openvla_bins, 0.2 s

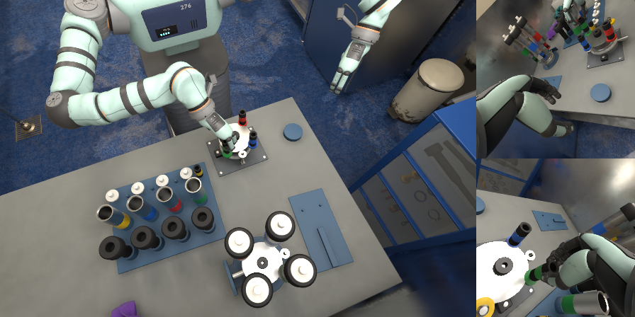R -34 -44 720, 5 42 91, 71 63 -33, 14, tips 14 24 105, 20 51 105, 6 51 106. L 277 -211 727, 2 42 91, 42 -82 38, 43, tips 13 -11 104, 20 -67 105, 5 -67 105. Base. Camera 1578, -2 -42 -91

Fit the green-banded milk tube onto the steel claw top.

128 132 136 128 128 128 0 128 128 128 128 128 128 128 128 128 128 128 128 128 128 128 138 128 128 128 128 128 128 128 128 128 128 128 128
